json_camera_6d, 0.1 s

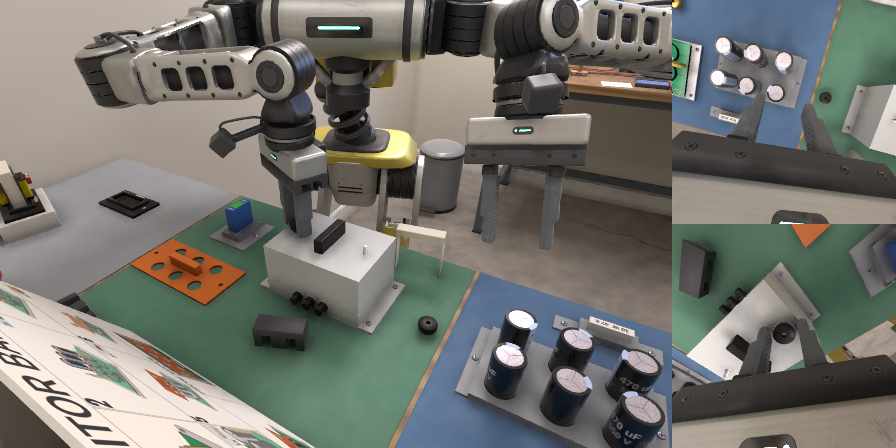R -56 -4 579, 3 84 54, -52 -45 73, 33. L 194 11 429, -2 99 15, -85 -10 52, 45. Base. Camera 408, -2 -84 -54
{"right": {"position": [-0.056, -0.004, 0.579], "rotation": [-0.856, 0.297, -0.422, -0.516, -0.452, 0.728], "gripper": 0.033}, "left": {"position": [0.194, 0.011, 0.429], "rotation": [-0.525, 0.118, -0.843, -0.851, -0.097, 0.517], "gripper": 0.045}, "base": [0.000, 0.000, 0.000]}

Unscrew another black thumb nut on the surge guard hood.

{"right": {"position": [-0.056, -0.004, 0.579], "rotation": [-0.996, 0.068, -0.060, -0.087, -0.536, 0.840], "gripper": 0.033}, "left": {"position": [0.194, 0.011, 0.429], "rotation": [-0.525, 0.117, -0.843, -0.851, -0.097, 0.517], "gripper": 0.045}, "base": [0.000, 0.000, 0.000]}
